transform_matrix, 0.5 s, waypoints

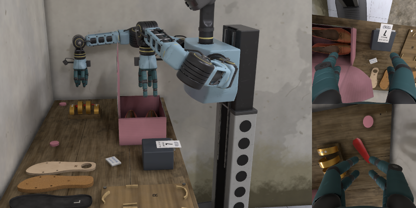R 569 -446 129, 0 0 -100, -28 -96 0, 22, tips 19 -19 131, 19 19 131, -19 19 131, -19 -19 131. L 342 157 263, 0 0 -100, 6 100 0, 112, tips 19 66 131, 19 -66 131, -19 -66 131, -19 66 131. Base. Camera 626 1485 677, -22 -92 -33, -97 23 0
right matrix: 0.960 -0.278 0.004 0.569 -0.279 -0.960 0.003 -0.446 0.004 -0.004 -1.000 0.129; gripper: 0.022; thumb: 0.019 -0.019 0.131; index: 0.019 0.019 0.131; middle: -0.019 0.019 0.131; ring: -0.019 -0.019 0.131
left matrix: -0.998 0.060 0.000 0.342 0.060 0.998 0.002 0.157 0.000 0.002 -1.000 0.263; gripper: 0.112; thumb: 0.019 0.066 0.131; index: 0.019 -0.066 0.131; middle: -0.019 -0.066 0.131; ring: -0.019 0.066 0.131
base: 0.000 0.000 0.000

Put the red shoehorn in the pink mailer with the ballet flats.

right matrix: 0.963 0.271 -0.002 0.593 0.271 -0.963 -0.001 -0.438 -0.002 0.001 -1.000 0.044; gripper: 0.047; thumb: 0.019 -0.032 0.131; index: 0.019 0.032 0.131; middle: -0.019 0.032 0.131; ring: -0.019 -0.032 0.131
left matrix: -0.998 0.060 0.001 0.342 0.060 0.998 0.003 0.157 0.000 0.003 -1.000 0.263
